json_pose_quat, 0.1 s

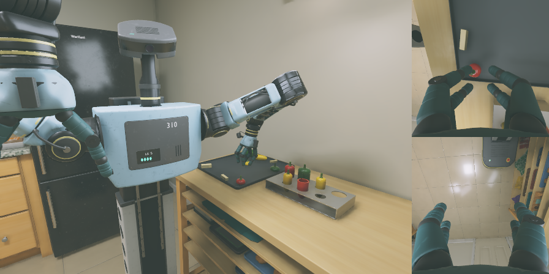R 381 -250 1219, 0 0 -100, 0 100 0, 112, tips 19 -66 131, 19 66 131, -19 66 131, -19 -66 131. L -22 473 966, -10 -19 -98, -3 98 -18, 27, tips 19 21 131, 19 -21 131, -19 -21 131, -19 21 131. Base. Camera 717 -216 1330, -82 52 -23, 54 84 -1
{"right": {"position": [0.381, -0.250, 1.219], "rotation": [0.001, 0.000, -1.000, -0.001], "gripper": 0.112, "thumb": [0.019, -0.066, 0.131], "index": [0.019, 0.066, 0.131], "middle": [-0.019, 0.066, 0.131], "ring": [-0.019, -0.066, 0.131]}, "left": {"position": [-0.022, 0.473, 0.966], "rotation": [0.049, 0.011, -0.994, 0.093], "gripper": 0.027, "thumb": [0.019, 0.021, 0.131], "index": [0.019, -0.021, 0.131], "middle": [-0.019, -0.021, 0.131], "ring": [-0.019, 0.021, 0.131]}, "base": [0.000, 0.000, 0.000]}

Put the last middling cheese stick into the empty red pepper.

{"left": {"position": [-0.081, 0.439, 0.948], "rotation": [0.019, -0.048, -0.995, 0.085]}}
